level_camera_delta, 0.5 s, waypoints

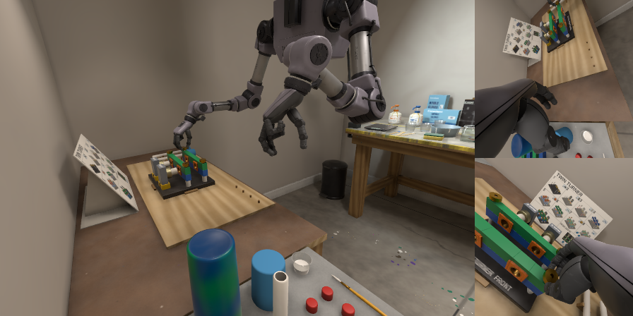R -301 323 1170, 0 100 -1, -79 -1 -62, 20, tips 14 29 124, 22 65 125, 5 63 125, -12 43 56, -28 40 51. L 118 168 559, 16 93 -34, 86 -30 -40, 65, tips 15 -7 125, 24 -86 125, 5 -87 125, -11 -40 66, -27 -37 60. Base. Camera 466, -2 32 95, 100 5 0

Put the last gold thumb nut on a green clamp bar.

R500501499499623499485t504524492i499486496m500493498r500500500l500500500 L500500499500500500501t500500500i500500500m500499500r500500499l500500500 B500500500
